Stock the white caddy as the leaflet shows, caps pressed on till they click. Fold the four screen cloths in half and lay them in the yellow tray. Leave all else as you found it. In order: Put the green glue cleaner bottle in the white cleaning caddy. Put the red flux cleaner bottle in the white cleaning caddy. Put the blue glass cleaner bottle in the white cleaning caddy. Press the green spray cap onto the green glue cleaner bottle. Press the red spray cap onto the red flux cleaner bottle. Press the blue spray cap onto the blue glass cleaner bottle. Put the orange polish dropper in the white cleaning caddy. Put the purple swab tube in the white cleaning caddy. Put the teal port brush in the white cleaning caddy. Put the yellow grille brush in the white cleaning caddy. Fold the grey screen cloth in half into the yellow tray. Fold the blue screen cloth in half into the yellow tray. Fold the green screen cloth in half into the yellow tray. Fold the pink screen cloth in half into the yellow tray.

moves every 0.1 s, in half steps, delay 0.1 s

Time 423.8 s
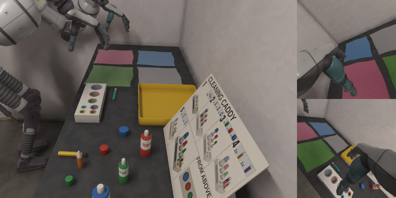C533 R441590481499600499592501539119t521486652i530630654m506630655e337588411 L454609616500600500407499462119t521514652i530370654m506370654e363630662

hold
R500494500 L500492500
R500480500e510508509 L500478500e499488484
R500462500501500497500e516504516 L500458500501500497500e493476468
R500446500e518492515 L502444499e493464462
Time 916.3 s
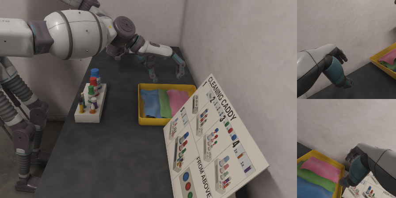C533 R523607452531595501595469502074t521511653i530605655m506606654e392549379 L519630540571571502429571498074t521489653i530395654m506395655e407579636

R487502524 B507487500
R489500523 B506489500
R490498520 B505490500
R491498518 B504492500
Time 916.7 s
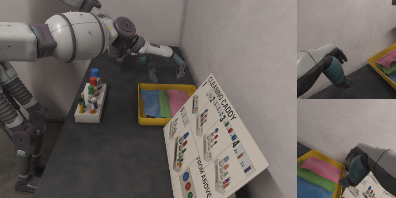C533 R524607451531595501595469502074t521511653i530605655m506606654e396550374 L522630534571571502429571498074t521489653i530395654m506395655e411579631

R492500513 B503494500
R494500508 B501496500
hold
hold
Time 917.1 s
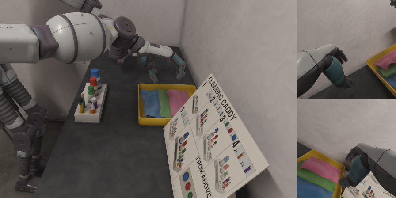C533 R523607451530595501595470502074t521511653i530605655m506606654e397551371 L524630531571571502429571498074t521489653i530395654m506395655e412579628

hold
hold
hold
hold
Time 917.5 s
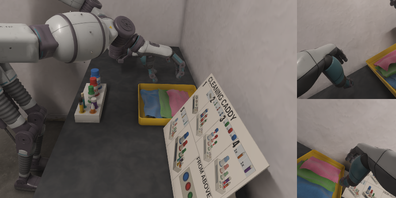C533 R523607452531595501595469502074t521511653i530605655m506606654e397551372 L523630532571571502429571498074t521489653i530395654m506395655e412579628

hold
hold
R506504500t500502500m500499500 L506498492499500504500t500497500i500501500m500501500
R516512499499500503500t500506500i500496500m500496500 L513496483499500509500t500494500i500505500m500504500
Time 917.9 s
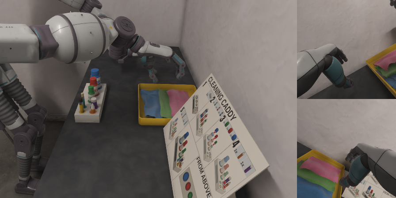C533 R523607451531595501595469502074t521511653i530605655m506605654e397551372 L523630531571571502429571498074t521489653i530395654m506395655e412579628

R527520497500500506500t500509500i500493500m500493500 L520492472500500513500t500491500i500508500m500508500
R532522495500500506500t500511500i500490500m500490500 L525492468500500517500t500490500i500510500m500510500
R534522495500500506500t500510500i500489500m500489500 L528490465500500519500t500489500i500511500m500511500e533476467
R532522495500500506500t500510500i500489500m500489500 L527488463500500519500t500490500i500511500m500511500e534474465
